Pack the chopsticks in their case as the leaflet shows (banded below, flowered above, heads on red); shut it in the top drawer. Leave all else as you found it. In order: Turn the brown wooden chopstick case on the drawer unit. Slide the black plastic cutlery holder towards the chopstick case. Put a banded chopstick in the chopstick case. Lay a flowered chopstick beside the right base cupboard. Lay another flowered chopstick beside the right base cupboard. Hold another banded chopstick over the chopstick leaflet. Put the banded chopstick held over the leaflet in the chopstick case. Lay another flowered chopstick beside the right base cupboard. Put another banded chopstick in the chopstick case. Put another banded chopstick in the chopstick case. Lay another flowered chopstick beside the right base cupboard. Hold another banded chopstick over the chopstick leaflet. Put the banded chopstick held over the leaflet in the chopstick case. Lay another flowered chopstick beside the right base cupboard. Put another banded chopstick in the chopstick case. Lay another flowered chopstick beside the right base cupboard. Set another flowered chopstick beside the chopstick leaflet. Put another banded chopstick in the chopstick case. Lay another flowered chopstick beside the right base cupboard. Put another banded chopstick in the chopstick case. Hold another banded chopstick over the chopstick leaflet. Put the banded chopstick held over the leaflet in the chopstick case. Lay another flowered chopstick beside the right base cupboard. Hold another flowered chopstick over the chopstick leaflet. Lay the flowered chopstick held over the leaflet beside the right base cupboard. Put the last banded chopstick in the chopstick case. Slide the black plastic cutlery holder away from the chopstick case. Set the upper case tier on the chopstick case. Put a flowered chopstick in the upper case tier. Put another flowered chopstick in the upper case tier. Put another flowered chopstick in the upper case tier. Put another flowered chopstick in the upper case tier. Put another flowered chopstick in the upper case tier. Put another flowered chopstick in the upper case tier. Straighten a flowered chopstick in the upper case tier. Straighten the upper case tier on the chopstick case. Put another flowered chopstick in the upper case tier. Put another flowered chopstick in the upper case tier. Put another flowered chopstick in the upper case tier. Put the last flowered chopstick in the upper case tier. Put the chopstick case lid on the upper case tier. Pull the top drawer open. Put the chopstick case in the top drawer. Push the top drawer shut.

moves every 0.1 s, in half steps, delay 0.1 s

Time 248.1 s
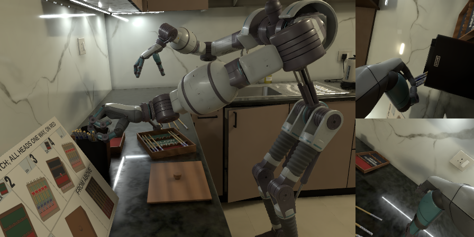C516 R460553674500600501402500482119t521486652i530630654m506630654e551531767 L430574476436551442576555465000t524452633i528431635m509446582e582509460

L509454453e529472485
L510448447
L511454450
L508458458
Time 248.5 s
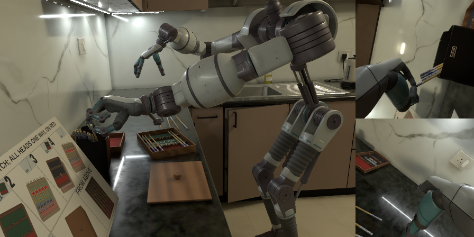C516 R460553674500600501402500482119t521486652i530630654m506630654e551531768 L432565467436551442576555465000t524452633i528431635m509445581e588505457

L506470468
L504476476
L503484485
L501490491
